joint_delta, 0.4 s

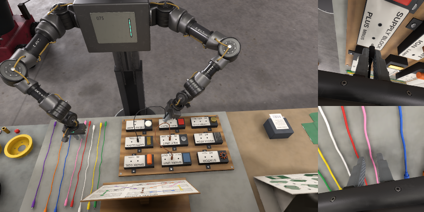R joints 81 28 -125 90 -51 -8 -29, 490 -257 31, -1 -1 -100, 1 -100 1, 24. L joints 80 53 -122 111 -30 -3 54, 424 247 92, 5 -47 -88, 100 10 0, 11. Torso joints 905. Base. Camera 1060 174 1032, -61 3 -79, 5 100 0

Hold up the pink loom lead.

R461501530467495482468476 L475489498471519503482489 B500500500
